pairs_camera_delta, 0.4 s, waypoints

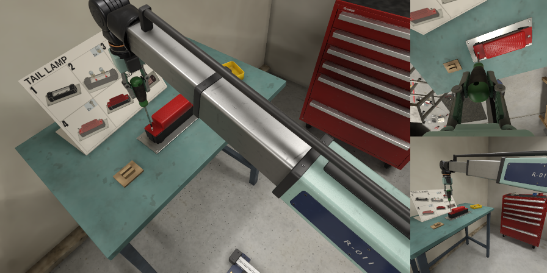R -190 -136 763, 7 62 78, 84 -46 29, 33. Base. Camera 733, -7 -62 -78

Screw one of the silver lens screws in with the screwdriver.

position x=-1 y=+4 z=+8 rotation rx=+0.4 ry=-0.4 rz=+0.4 grip=-15 | base forward=+0 left=+0 turn_left=+0.0
